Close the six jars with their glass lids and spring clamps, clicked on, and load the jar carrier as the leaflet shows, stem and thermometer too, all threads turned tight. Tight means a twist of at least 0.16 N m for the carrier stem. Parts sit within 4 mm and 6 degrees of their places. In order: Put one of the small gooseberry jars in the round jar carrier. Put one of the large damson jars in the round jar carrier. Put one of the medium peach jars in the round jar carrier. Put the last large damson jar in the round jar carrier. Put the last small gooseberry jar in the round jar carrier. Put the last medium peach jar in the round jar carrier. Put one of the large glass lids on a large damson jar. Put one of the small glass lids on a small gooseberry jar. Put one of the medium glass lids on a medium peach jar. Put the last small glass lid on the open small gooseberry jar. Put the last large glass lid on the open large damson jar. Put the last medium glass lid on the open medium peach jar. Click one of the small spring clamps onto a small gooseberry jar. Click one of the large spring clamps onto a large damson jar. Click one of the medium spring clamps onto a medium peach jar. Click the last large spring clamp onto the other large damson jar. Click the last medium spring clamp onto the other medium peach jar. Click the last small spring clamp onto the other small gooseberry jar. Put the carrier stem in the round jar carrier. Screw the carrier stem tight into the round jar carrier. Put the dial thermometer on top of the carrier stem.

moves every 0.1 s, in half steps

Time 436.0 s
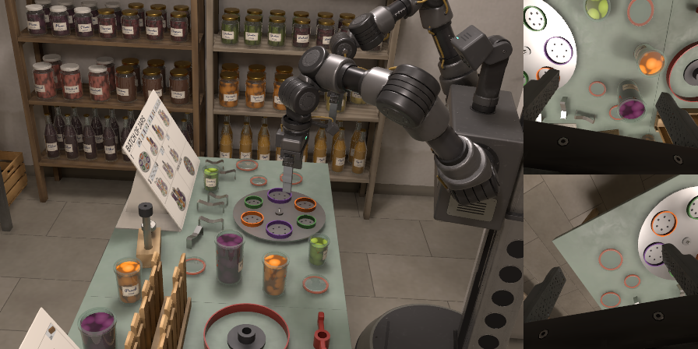C530 R562682658500600500475500403110e623592687 L526680558500600500475500403110e577608521

hold
R500496500 L500496500
R500486500e500486500 L500486500e500486500
R500472500e500472500 L501472502e500472500
R500458500e500458500 L501458502e500458500
R503450500e503454500 L503448500e503452503
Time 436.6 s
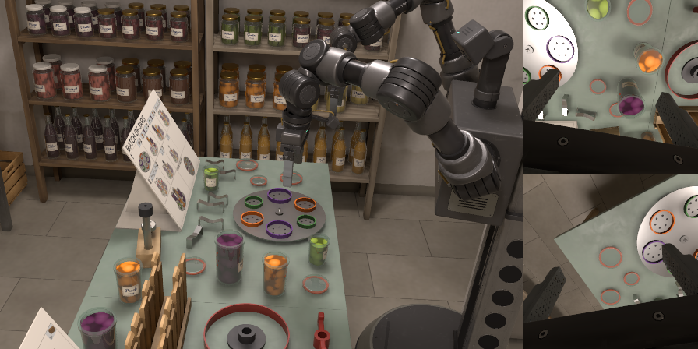C530 R562677658500600500475500403110e623587687 L526675558500600500475500403110e578603522

R501444502e504452499 L500444500e504450505
R500450500e503454500 L500450500e503454503
R500454500e500456500 L500454500e500456500
R500456500e500456500 L500456500e500456500
R500456500e500456500 L500456500e500456500
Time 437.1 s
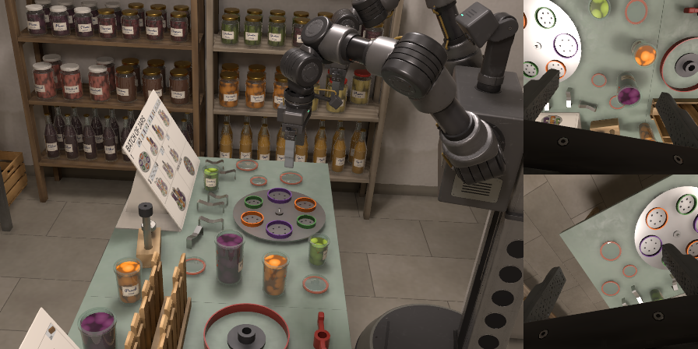C530 R562664658500600500475500403110e624575687 L526662558500600500475500403110e578591522

R500456500e500456500 L500456500e500456500
R500456500e500456500 L500456500e500456500
R500458500e500456500 L500458500e499458498
R500458500e500456500 L500458500e499458498
R500458500e500456500 L500456500e500456500
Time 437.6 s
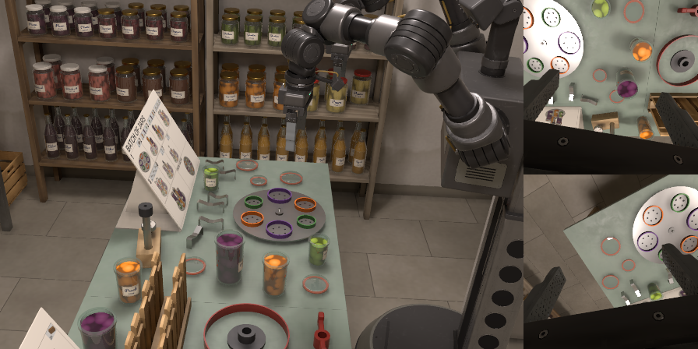C530 R562653658500600500475500403110e624564687 L526651558500600500475500403110e578581522

R503458500e500456500 L500456500e500456500
R503462500e498456501 L501460502e499458498
R500470500e494460502 L501470502e495464494
R500482500e494476502 L500484500e496478495
hold
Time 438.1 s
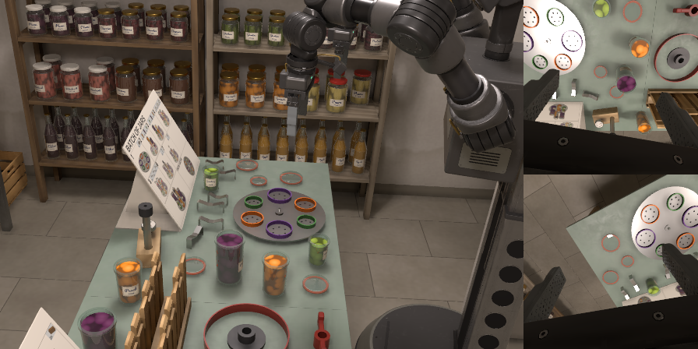C530 R563645658500600500475500403110e623555687 L526643558500600500475500403110e577571521

R500500500
hold
hold
R503506521500510500500e497504521
R505516546500522500500e492510549
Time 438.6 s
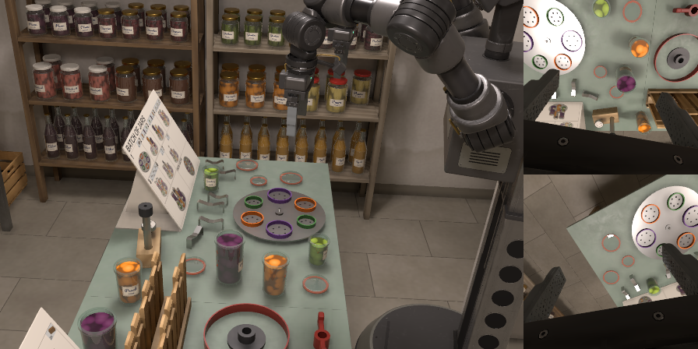C530 R563645659500600500472500404110e623555689 L526643558500600500475500403110e577571521

R509528577500536500500e485520584
R511536601500548500500e483534612
R513544619500556500500e482550635
R515546624500558500500e489558631
R516546626500560500500e499562625
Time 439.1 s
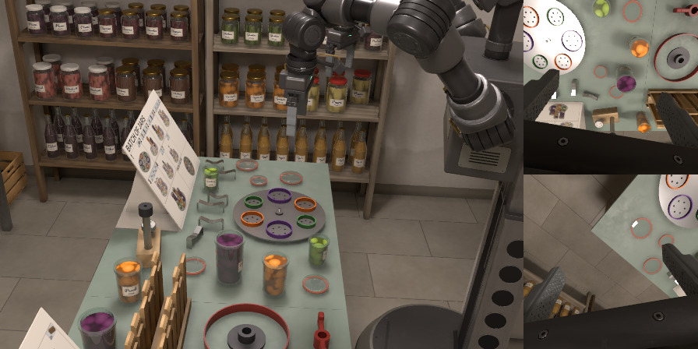C530 R565655684500600499436499423110e619565716 L526643558500600500475500403110e578571521

R516548626502560499500e507568618
R516548626502562499500e515566606
R515548627503562500500e525556590
R514546626501562502500e530554580
R514546626501560502500e531562579
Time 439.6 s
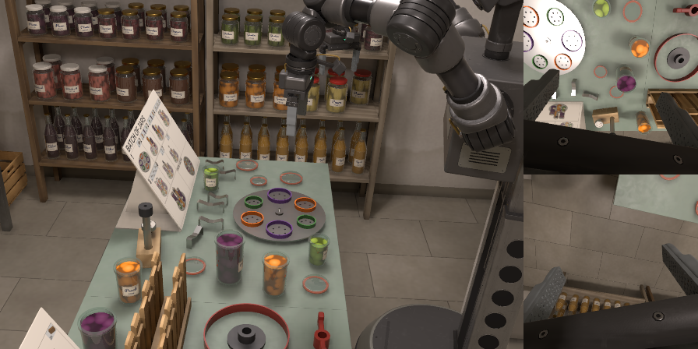C530 R569667715500600500406500466110e624580742 L526643558500600500475500403110e578571521

R514544617500556500500
R512540606502550499500
R508530580502538499500
R506518553503526500500
R504508526501514502500
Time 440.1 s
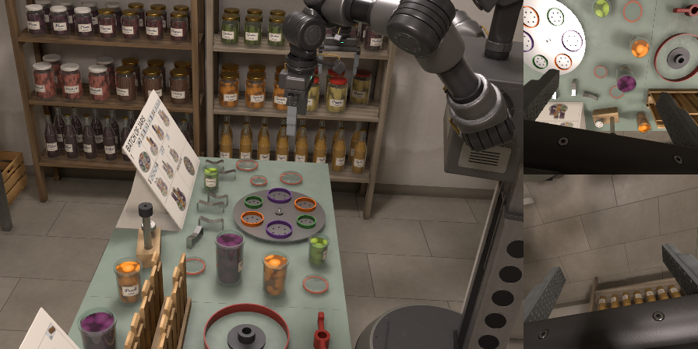C530 R572676739500600500400500504110e630591754 L526643558500600500475500403110e578571521

hold
hold
hold
hold
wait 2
L502498496
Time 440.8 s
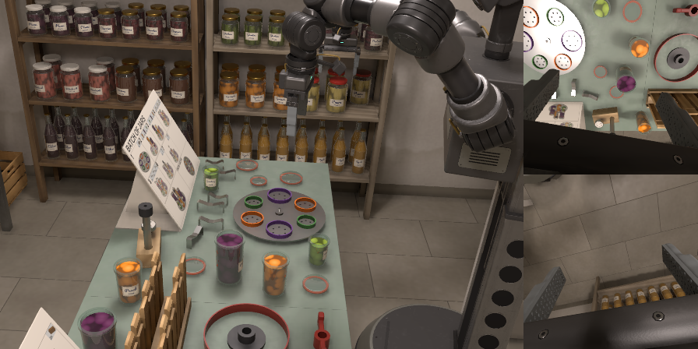C530 R572676740500600500400500506110e631591755 L526643558500600500475500403110e578571521

L502494487500500503500
L502492477501502504500
L502488469500502506500
L504486459500502506500
L506484452499504508500
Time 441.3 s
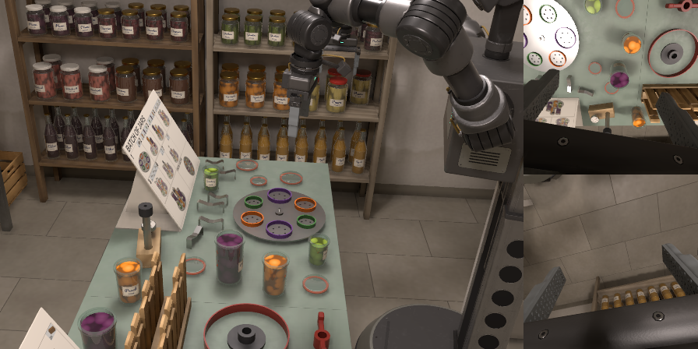C530 R572676740500600500400500506110e631591755 L527640551496600500473499404110e581571517

L511484446501504510500
L514484437501506510500
L518486432501506510500e548500448
L519488428499508511500e554504446
L522490425499508511500e557512440
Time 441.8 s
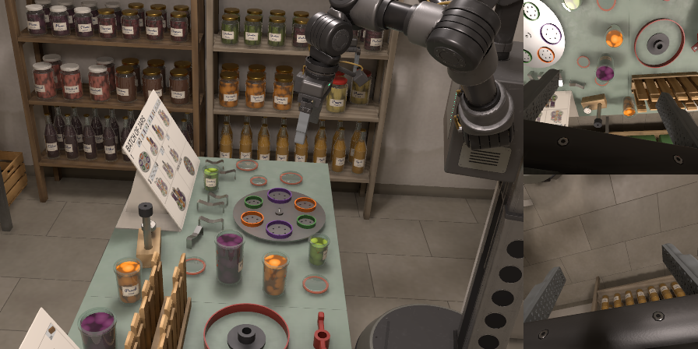C530 R572676740500600500400500506110e631591755 L531637534487599501468497405110e592571504

L525496425500510513500e557522435
L529502427500512513500e559528433
L531510429502514511500e559538431
L533518434502518511500e556548430
L531526441502520514500e555556432
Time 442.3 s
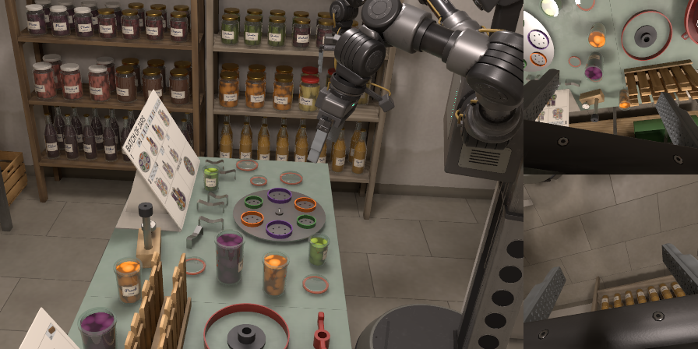C530 R572676740500600500400500506110e631591755 L538639517476597506456494410110e607580486

L529534451502524514500e552566434
L527540461503526513500e543574439
L523550472502526511500e534582444
L520558483505522509500e525586449
L513568491511518504500e516588457
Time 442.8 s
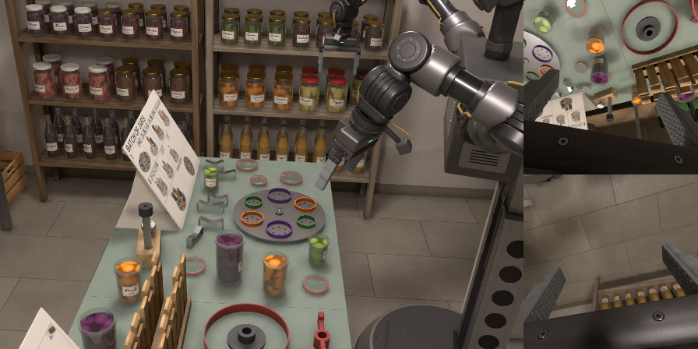C530 R572676740500600500400500506110e631591755 L544651509468593515440492421110e617600471

R498500501 L510578499516512500500e508584467
L509586511519510494500e499588472
L505586524519510491500
L503586540519514491500e474584488
L500580552518516493500e469576495
